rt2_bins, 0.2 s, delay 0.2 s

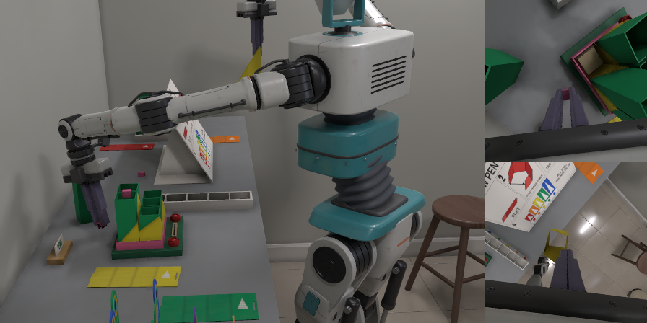R 525 -199 400, 0 0 -100, -23 -97 0, 0. L 494 487 47, -20 -7 -98, -93 -30 21, 13. Base. Camera -750 1294 719, 63 -70 -34, -75 -67 -2

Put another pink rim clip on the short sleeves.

0 128 128 128 128 128 128 255 128 128 167 128 128 126 234 128 128 128
